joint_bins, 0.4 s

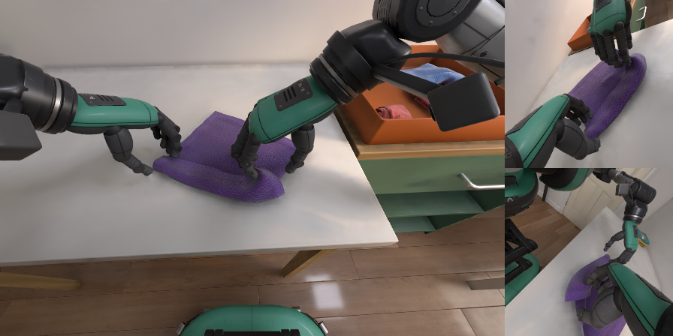R joints 99 48 -62 124 106 -75 -19, 416 -33 854, 0 -1 -100, -7 100 -1, 46, tips 15 18 124, 21 78 125, 4 81 125, -12 75 122, -28 76 109. L joints -22 100 56 140 92 -57 21, 447 163 839, 0 -1 -100, -76 64 0, 37, tips 15 -20 125, 21 -73 125, 4 -73 125, -12 -73 121, -28 -74 109. Torso joints 81. Base. Head 0 32. Camera 246 0 1086, 59 0 -80, 0 -100 0

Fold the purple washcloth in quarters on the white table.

129 128 129 128 129 127 129 107 128 128 128 128 125 128 128 123 129 128 128 128 128 128 128 129 128 128 128 129 127 128 97 128 128 128 128 128 128 128 128 128 128 128 128 128 128 128 128 128 128 128 128 128
